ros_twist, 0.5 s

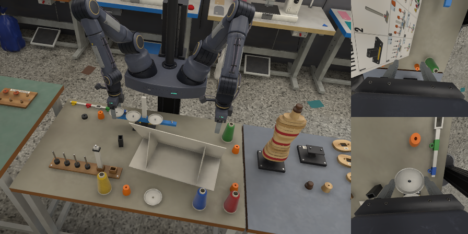R 320 -225 94, 0 0 -100, -100 0 0, 79. L 458 296 237, 0 0 -100, -100 0 0, 60. Base. Camera 1323 175 1099, -71 -6 -70, -14 99 6

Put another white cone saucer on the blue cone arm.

right_twist: {linear: {x: -0.001, y: 0.000, z: -0.023}, angular: {x: 0.00, y: 0.00, z: 0.00}}
right_gripper: {position: 0.069}
left_twist: {linear: {x: 0.000, y: 0.000, z: 0.000}, angular: {x: 0.00, y: 0.00, z: 0.00}}
left_gripper: {position: 0.060}
cmd_vel: {linear: {x: 0.000, y: 0.000}, angular: {z: 0.000}}
